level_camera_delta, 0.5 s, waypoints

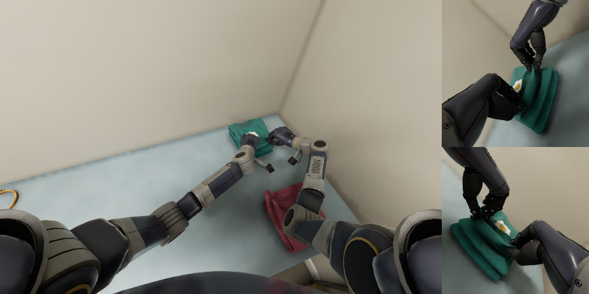R 246 651 492, -27 88 39, -59 -47 65, 0, tips 22 42 124, 23 57 128, 6 41 123, -12 47 122, -28 49 109. L 139 650 454, -1 91 41, -41 37 -83, 1, tips 17 -37 125, 23 -54 127, 4 -52 126, -13 -47 122, -27 -49 110. Base. Head 0 55. Camera 731, 0 82 57, 100 0 0

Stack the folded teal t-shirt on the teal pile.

R502507494502500500500t497530484i496474489m499497498l500500500 L502507494502500501499t502466483i496524490m501512494r500500500l500500500 B500500500 E499500
